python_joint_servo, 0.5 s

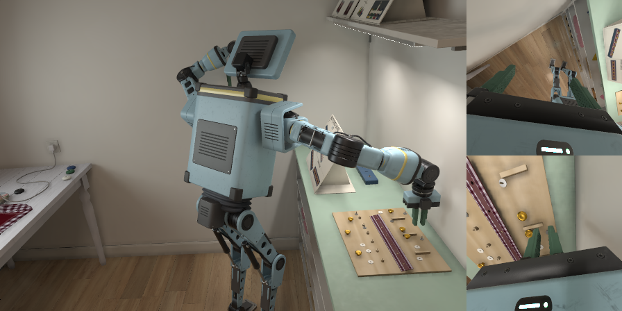R joints 108 113 -112 82 -85 68 -74, 162 -746 867, 0 1 -100, 66 -75 0, 16. L joints 149 62 -92 107 118 -115 51, 379 338 1249, 0 0 -100, 0 -100 0, 110. Torso joints 461. Base. Camera -1104 -1127 1670, 64 67 -37, 69 -71 -10
right.servo_j([1.891, 1.979, -1.950, 1.425, -1.491, 1.179, -1.294])
right.gripper.move(0.016)
left.servo_j([2.593, 1.082, -1.599, 1.864, 2.067, -2.010, 0.888])
left.gripper.move(0.110)
torso.move(0.461)
base.move(0.000, 0.000, 0.000)

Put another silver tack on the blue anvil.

right.servo_j([1.897, 1.970, -2.005, 1.318, -1.440, 1.140, -1.405])
